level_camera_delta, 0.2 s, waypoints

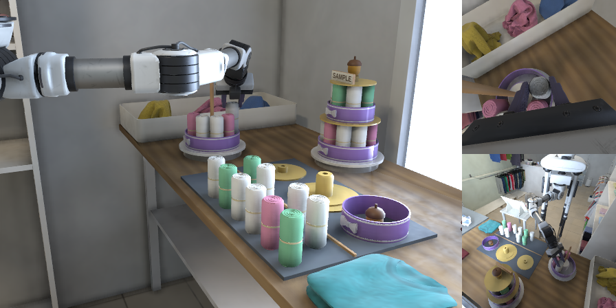R 4 286 1401, -6 74 67, 100 0 9, 40. Base. Camera 449, 0 31 95, 100 0 0

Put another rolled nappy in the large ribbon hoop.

R500529500500501500510 B501499500
